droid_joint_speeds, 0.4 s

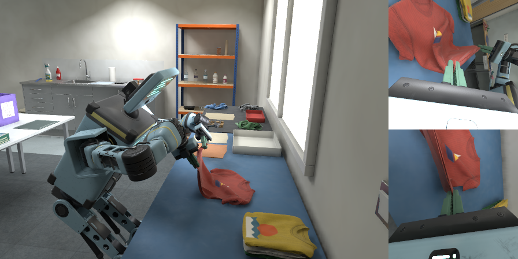R joints 135 41 -84 130 77 -79 -2, 472 -87 162, 47 26 -84, 87 0 49, 3. L joints 75 66 -32 122 114 -56 -160, 472 188 158, 22 -86 -46, -46 -51 73, 4. Torso joints 314. Base. Camera 662 -1271 662, -16 95 -27, 99 17 2

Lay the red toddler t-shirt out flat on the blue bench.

[-0.17, 0.01, -0.08, 0.23, -0.01, 0.00, 0.23, 0.95, -0.29, 0.23, -0.04, 0.27, -0.02, 0.14, -0.07, 0.95, 0.001, 0.000, 0.000, 0.000]
